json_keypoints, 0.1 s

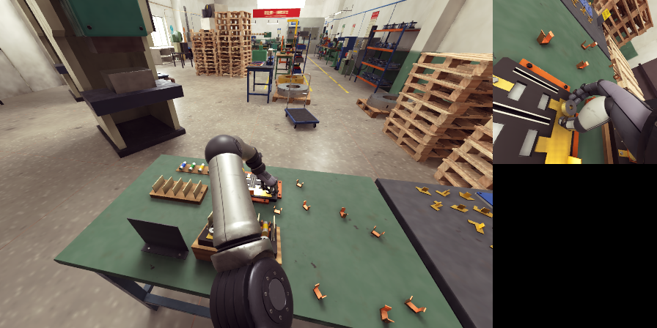R 56 -623 889, 0 -1 -100, -92 39 -1, 35, tips 13 16 105, 20 63 105, 6 63 106, -8 34 55. Base. Head -80 38. Camera 65 -88 1457, 14 -78 -62, -98 -17 0
{"arm": {"points": [55.5, -622.6, 1008.9, 81.5, -634.0, 889.0, 30.7, -612.6, 888.7], "thumb": [12.8, 15.6, 104.5], "index": [19.7, 63.3, 105.3], "middle": [5.7, 63.3, 105.7], "ring": [-8.2, 33.7, 55.3]}, "base": [0.0, 0.0, 0.000], "head": [-1.396, 0.662]}

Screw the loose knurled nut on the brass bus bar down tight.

{"arm": {"points": [55.7, -621.7, 1009.0, 82.5, -616.2, 888.9, 28.8, -628.3, 889.0], "thumb": [13.2, 15.3, 104.5], "index": [19.7, 64.2, 105.4], "middle": [5.7, 64.1, 105.6], "ring": [-8.2, 33.7, 55.4]}, "base": [0.1, 0.1, 0.000]}
